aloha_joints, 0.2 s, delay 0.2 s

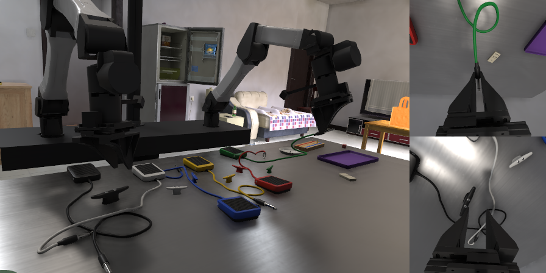R joints 5 32 84 57 89 59, 470 -225 884, 12 2 -99, 80 58 11, 32. L joints -3 41 57 62 96 15, 550 335 943, 35 12 -93, -33 95 0, 10. Camera 1053 -434 1088, -80 57 -22, 57 82 7
[-0.058, 0.716, 0.987, 1.075, 1.671, 0.256, 0.13, 0.084, 0.567, 1.459, 0.994, 1.557, 1.030, 0.43]

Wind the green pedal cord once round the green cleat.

[0.104, 0.656, 0.970, 1.180, 1.694, 0.367, 0.00, 0.294, 0.464, 1.627, 0.915, 1.558, 0.947, 0.43]
